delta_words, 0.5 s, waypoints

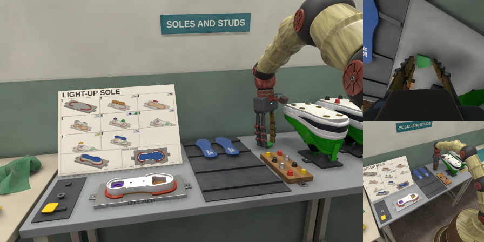R 334 372 902, 7 99 -10, 82 0 58, 54. Base. Camera 1202, -1 30 95, 100 4 0

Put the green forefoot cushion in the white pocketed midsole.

R right 0 tipaway 0 close 19 B500500500
